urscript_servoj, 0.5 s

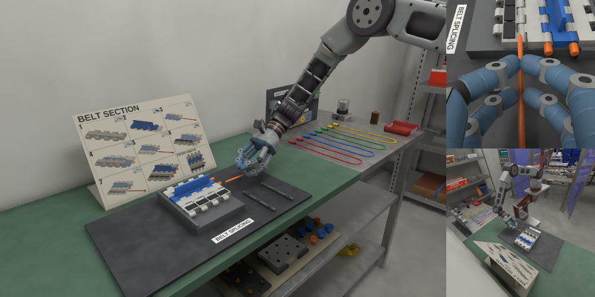R joints 85 67 78 -116 -65 129, 414 -617 86, 81 15 -57, 18 -98 0, 0, tips 18 -6 146, 18 7 146, -18 9 147, -18 -9 147. Torso joints 584. Base. Camera 841 39 490, -44 -81 -39, -87 49 -3
servoj([1.4900, 1.1700, 1.3552, -2.0250, -1.1361, 2.2562])
rq_move(255)
set_thumb([0.018, -0.006, 0.146])
set_index([0.018, 0.007, 0.146])
set_middle([-0.018, 0.009, 0.147])
set_ring([-0.018, -0.009, 0.147])
set_torso([0.584])
set_base([0.000, 0.000, 0.0000])

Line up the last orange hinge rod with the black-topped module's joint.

servoj([1.4831, 1.2084, 1.3187, -2.0416, -1.1161, 2.2604])
set_thumb([0.018, -0.004, 0.145])
set_index([0.018, 0.003, 0.145])
set_middle([-0.018, 0.003, 0.144])
set_ring([-0.018, -0.003, 0.144])
